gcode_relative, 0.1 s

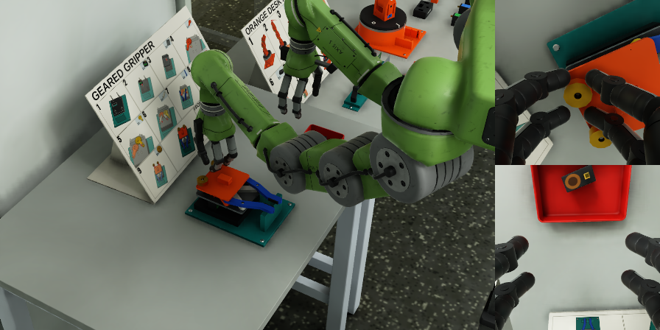R 502 -296 991, 0 0 -100, 0 100 0, 80, tips 18 -48 147, 18 48 147, -18 48 147, -18 -48 147. L 596 -57 945, 0 0 -100, -89 46 0, 11, tips 18 14 146, 18 -14 147, -18 -14 146, -18 14 147. Base. Camera -108 1068 2130, 36 -65 -67, -88 -48 0

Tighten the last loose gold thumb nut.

T1 G91 G1 X0.0 Y0.0 Z0.0 A0.0 B0.0 C0.0 S80.3
T2 G91 G1 X-0.3 Y-0.3 Z-1.6 A0.2 B0.0 C0.6 S11.3
